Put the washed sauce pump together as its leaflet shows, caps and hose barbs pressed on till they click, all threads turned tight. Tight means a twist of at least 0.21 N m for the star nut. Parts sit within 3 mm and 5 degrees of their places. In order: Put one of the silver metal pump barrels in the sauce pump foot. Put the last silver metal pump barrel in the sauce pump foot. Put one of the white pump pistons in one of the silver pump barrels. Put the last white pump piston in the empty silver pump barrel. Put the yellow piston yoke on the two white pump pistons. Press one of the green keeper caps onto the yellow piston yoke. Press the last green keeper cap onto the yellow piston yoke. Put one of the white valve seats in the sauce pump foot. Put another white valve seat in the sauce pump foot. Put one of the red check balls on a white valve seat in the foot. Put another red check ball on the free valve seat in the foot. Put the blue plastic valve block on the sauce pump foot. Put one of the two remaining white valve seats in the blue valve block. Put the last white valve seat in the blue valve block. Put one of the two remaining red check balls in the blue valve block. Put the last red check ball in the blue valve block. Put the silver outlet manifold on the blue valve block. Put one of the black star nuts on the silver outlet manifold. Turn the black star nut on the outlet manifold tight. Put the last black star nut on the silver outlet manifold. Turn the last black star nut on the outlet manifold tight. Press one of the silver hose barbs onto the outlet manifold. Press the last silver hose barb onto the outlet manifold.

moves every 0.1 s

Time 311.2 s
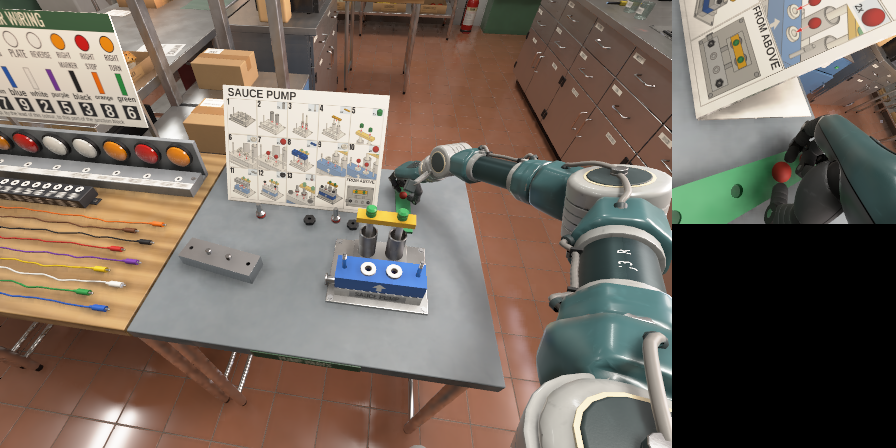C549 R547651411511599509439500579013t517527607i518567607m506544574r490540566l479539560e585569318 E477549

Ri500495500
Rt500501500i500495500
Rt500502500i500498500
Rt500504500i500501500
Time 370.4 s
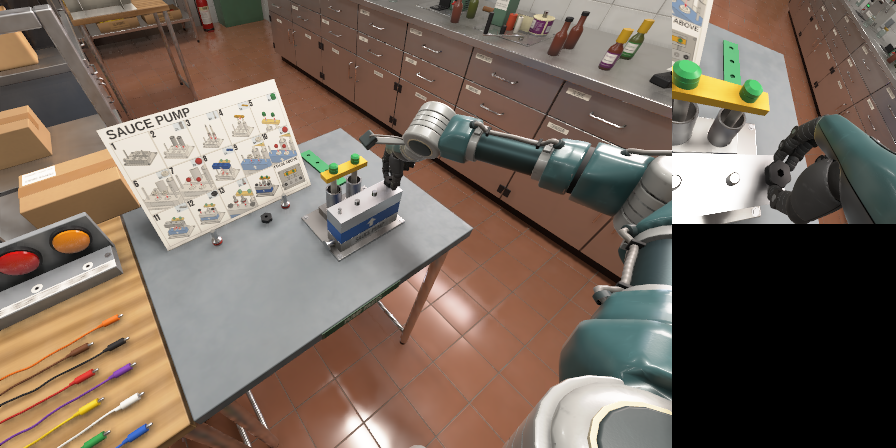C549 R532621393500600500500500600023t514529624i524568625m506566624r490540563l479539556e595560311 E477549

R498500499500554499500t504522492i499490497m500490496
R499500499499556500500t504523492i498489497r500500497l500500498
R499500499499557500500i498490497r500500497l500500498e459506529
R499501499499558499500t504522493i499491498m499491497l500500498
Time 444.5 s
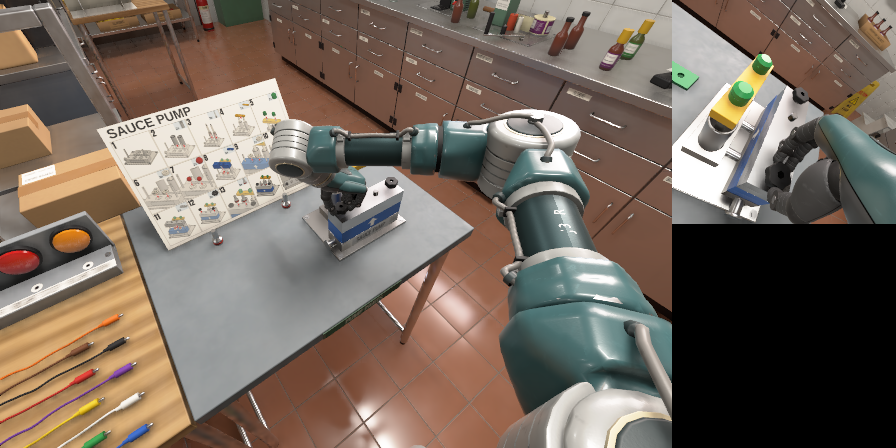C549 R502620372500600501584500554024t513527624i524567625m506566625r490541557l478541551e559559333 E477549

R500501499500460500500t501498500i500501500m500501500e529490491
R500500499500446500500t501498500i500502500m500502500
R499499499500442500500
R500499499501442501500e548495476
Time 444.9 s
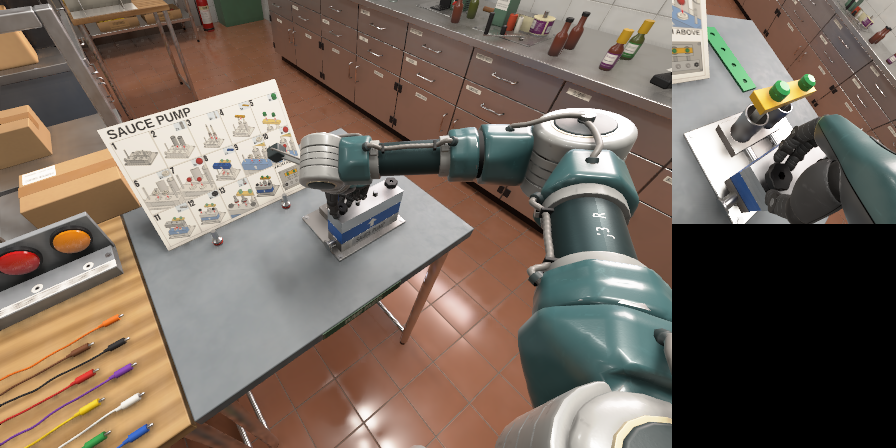C549 R502621372500600499534500594029t515524624i524569625m506568625r490541557l478540552e573556327 E477549

R500498499501442501500t499499500i500499500
R500498498501446501500t499500500i500499500
R499498499501450501500t500499500i500501500m500501500r500499502l501500502e528495481
R499499499500455501500t501500500i500501500m500502500l500500503
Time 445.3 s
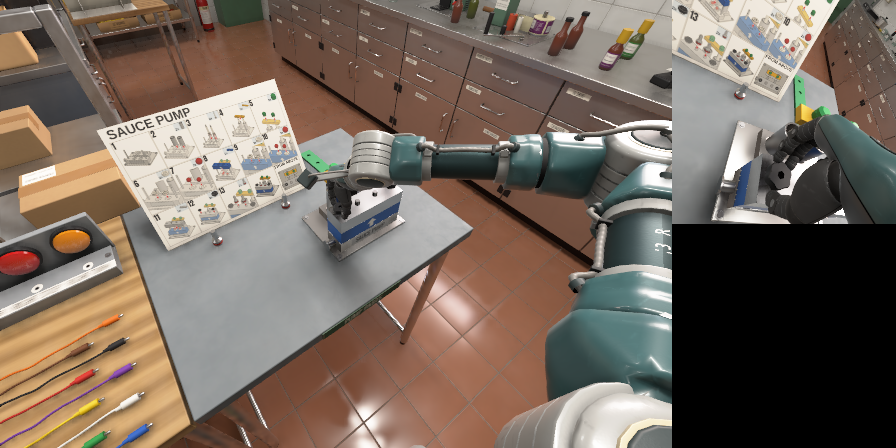C549 R502621372501600500468500595030t514523624i524568625m506568625r491541557l478540552e587554319 E477549

R499499500500460501500r500501505l500500503
R499499499500463502500i500501500m501501500r500500504l500500503
R500498499500465502500r500499503l500500503
R500498499500465501500r500500502
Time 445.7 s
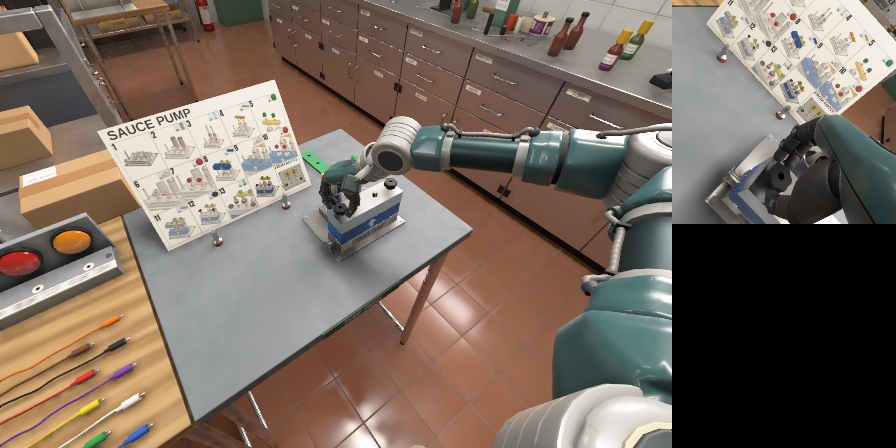C549 R501622372501600500422501563031t515523624i524570625m506570625r491540562l478540556e590554316 E477549

R500499499501465501500m500501500r500500502l500500502
R499499499501465501500r499501503l501499502
R499499499501475501500e493513505
hold
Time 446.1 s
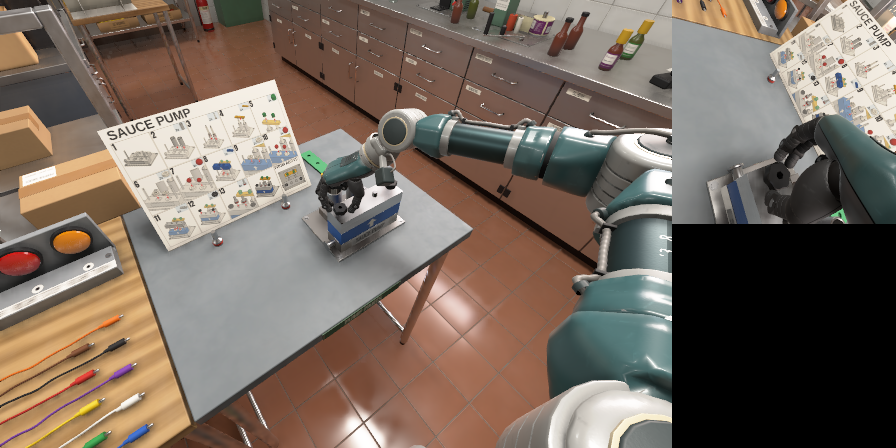C549 R502622372500600500402500521032t515523624i524570625m506570625r490540565l478540559e587557318 E477549

Rr500500501
hold
hold
Rt500504500i500496500m500496500
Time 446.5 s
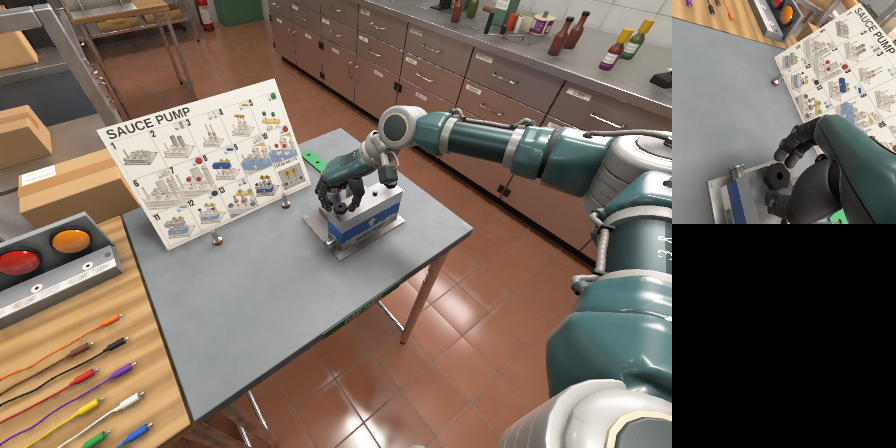C549 R502621372500600500401500516032t515523624i524570625m506570625r490540566l479539559e587557318 E477549

R499501499500503500500
R499501499499515500500t500504500i500496500m500496500
R500500498499528499500i500499500m500500499
R500499498500535499500t502512497i499496499m500497499r500500498l500500498
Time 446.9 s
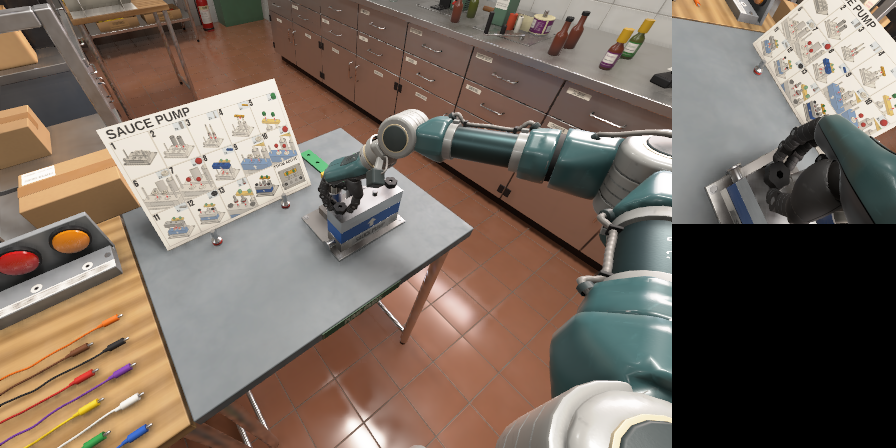C549 R502621372500600499406500535026t514526624i524567625m506567625r490540566l479539559e589556317 E477549

R499500497500536499500t503520494i499491497m500493497r500500497
R499500498500537500500t504524492i498488496m499490496l501500497
R498500498500537500500t504523492i498487496r500500497
R498500498500540499500t505524492i498487496m500489497r500500497l501501498
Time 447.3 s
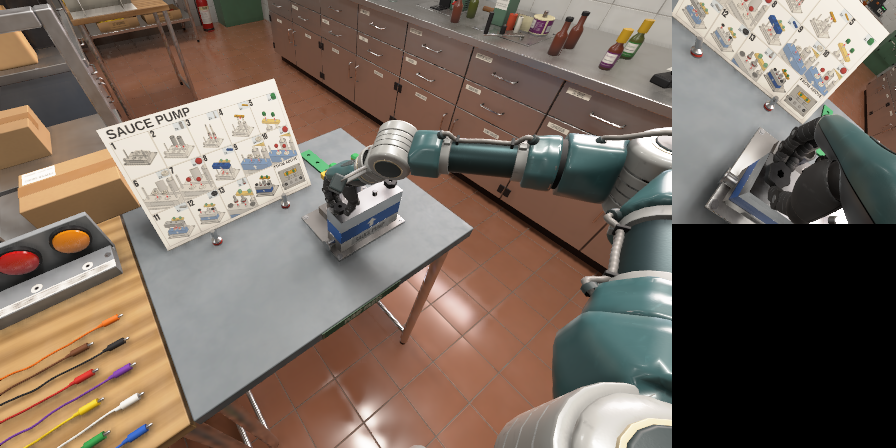C549 R502621372500600500435500576022t513528623i523566625m506565624r490540563l479539557e590555316 E477549

R498500499499544499500m500490497l501500498
R499500499499549499500t505522493m500491497r500500497l500500498
R498501498500554499500t504521493i499489497m500493497l500500498
R498501498500557499500t504519495i499490498m500494498r500501497l500500498
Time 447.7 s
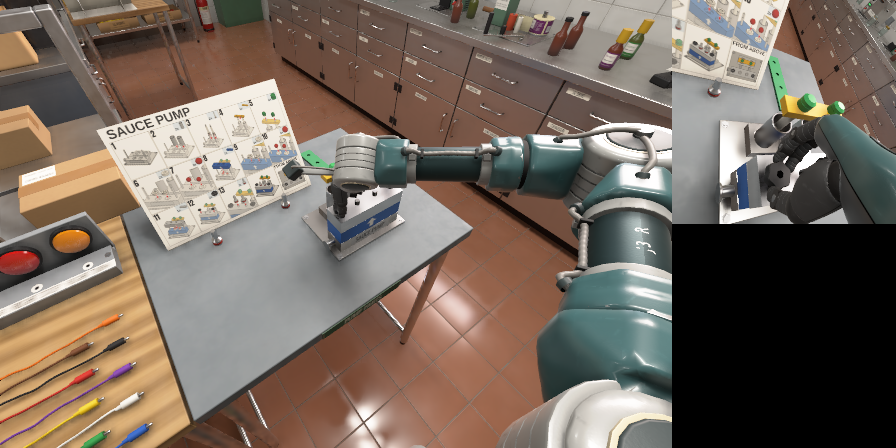C549 R502621372500600500505500600022t514528624i524566625m506564624r490540559l479540554e582557322 E477549

R498501498499559499500t504517495i499491498m500495498l500501498e453507525
R499501498498559499500t504516496i499492498m500495499r500501498l500501498
R498502498498559498500t504514496i499493498m500496499e452506519
R498502498498550498500t503509498i499496499m500498499e457499515
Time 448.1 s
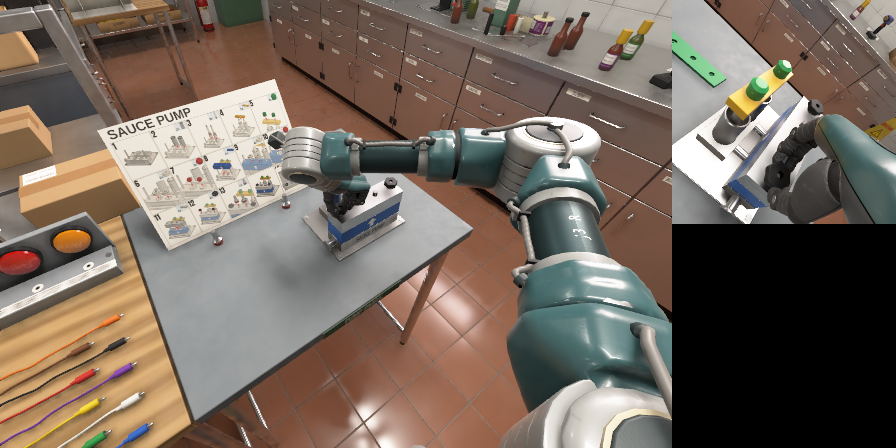C549 R502621372499600500576500565023t513527624i524566625m506565624r490541557l478541552e564560331 E477549

R498501498499529498500t501502500i500499500m500499500r500500501l500500501
R499501498499501499500t500499500i500501500m500501500l500499501
R500501499500472500500t501499500i500501500
R500501499500453501500t501498500i500502500m500502500e536492488
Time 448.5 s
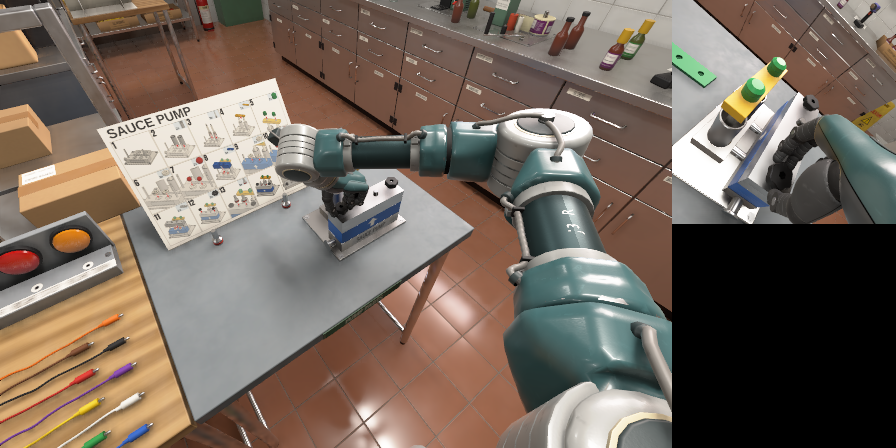C549 R502621372500600500569500572027t513525624i524567625m506567624r490541558l478540553e562558332 E477549

R500499498500444501500t501498500i500503500m500502500
R500498498501442500500t500498500i500502500e546492479
R500498499501441500500
R499498499501443501500
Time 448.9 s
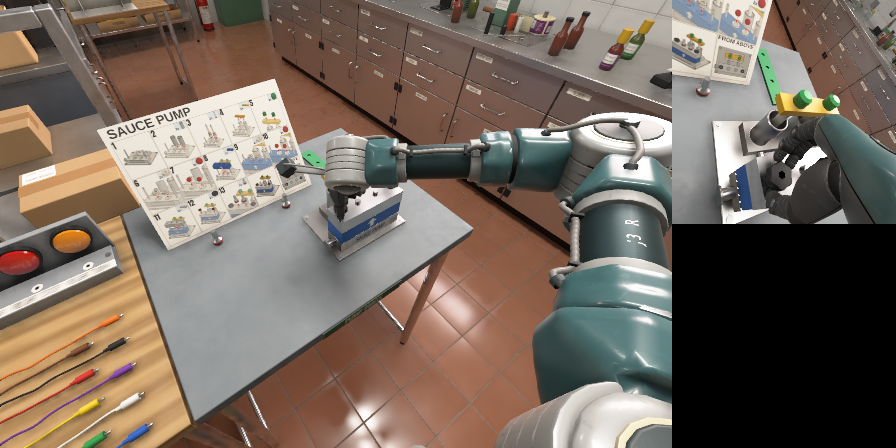C549 R502621372501600499496501600031t513523624i524570625m506569624r490541558l478540553e579555324 E477549

R500498500501448501500t501500500r500500502l501500502e534496478
R499499499501452501500m500501500r500500504l501498503
R499499499500456501500l501499505
R499498499500461502500t501500500m500501501r500500502
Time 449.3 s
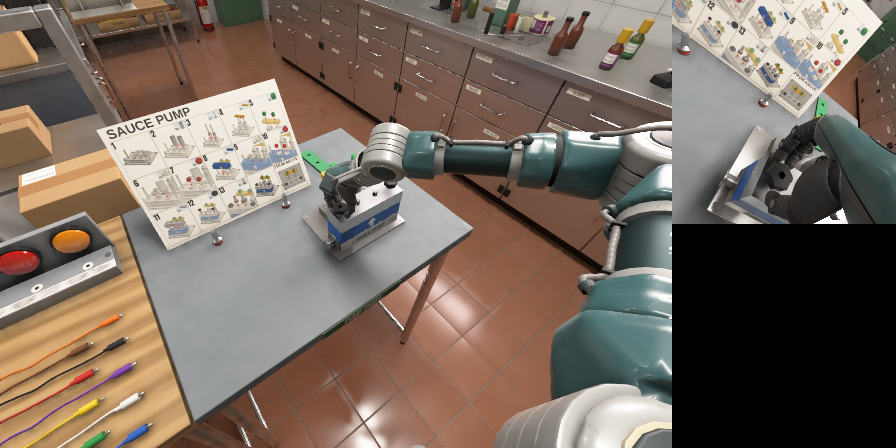C549 R502621372501600500436501577031t514523624i524570625m506569625r490541562l479538557e589554317 E477549

R500498500500464502500i500501500m500501501r500500502l500500503
R500499500500465501500r500500502
R499499499500465501500e495499505
R498498499501465501500r500500502l500501501
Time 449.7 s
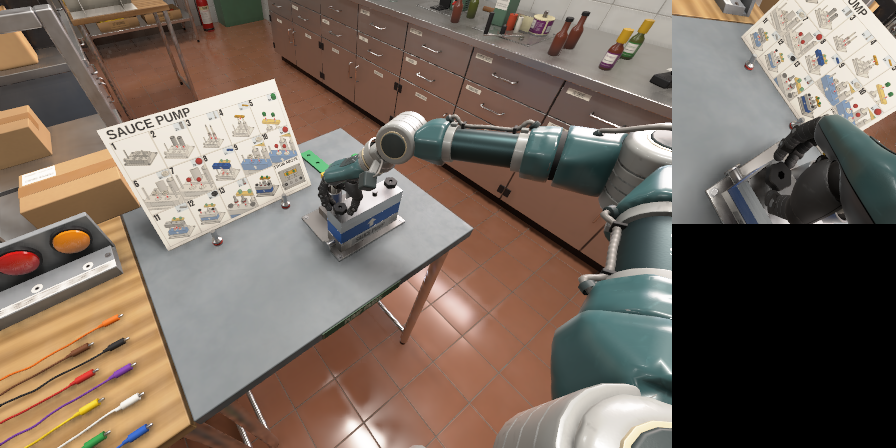C549 R502622372501600499410501544032t515523624i524570625m506570625r490541564l479538559e589554317 E477549

R499498499501469501500t500503500i500496500m500496500r500500502
R499499498500481501500t500504500i500495500m500495500e495516503
R500499498500498500500t500499500
R500500498500517500500t500505499i499499500m500499499
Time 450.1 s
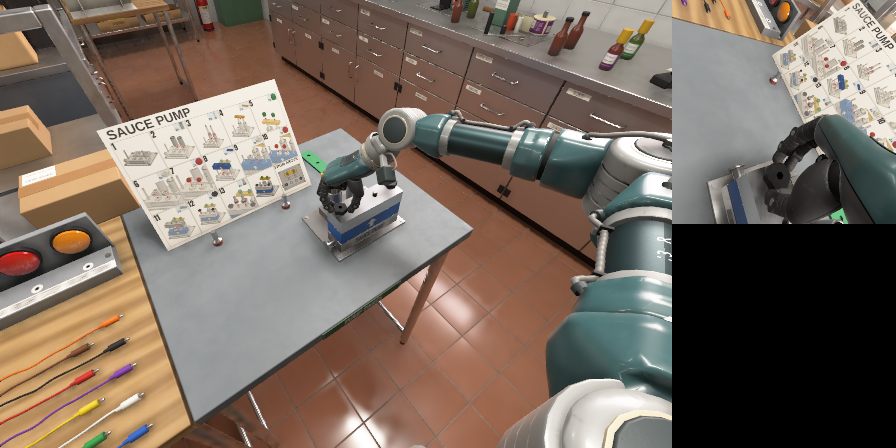C549 R502622372500600499402500519027t515524624i524566625m506566626r490541566l479539559e587558318 E477549

R500500498500530499500t501514497i499496499m500495498r500500498l500500498
R500500498500535499500t502522494i498492497m500492496r500500497l501500497
R499500499500536499500t503522494i499490497m499490496
R499500499500537500500t503523493i498488496m499487495r500500497l501501497
